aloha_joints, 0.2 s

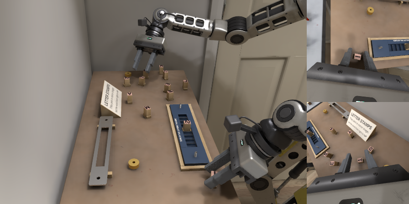R joints 52 20 -22 53 -107 81 -67, 619 -163 72, 23 70 -68, 95 -32 0, 40. L joints 46 80 -80 134 -158 54 73, 391 283 29, 62 -4 -79, -6 -100 0, 35. Torso joints 386. Base. Camera 473 725 468, 10 -85 -51, -99 -13 2
[0.810, 1.388, -1.403, 2.333, -2.757, 0.951, 1.276, 0.32, 0.907, 0.350, -0.377, 0.922, -1.868, 1.411, -1.169, 0.37, 0.386, 0.000, 0.000, 0.000]

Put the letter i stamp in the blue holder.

[0.810, 1.385, -1.403, 2.335, -2.757, 0.961, 1.273, 0.13, 0.907, 0.350, -0.377, 0.923, -1.868, 1.411, -1.169, 0.37, 0.386, 0.000, 0.000, 0.000]
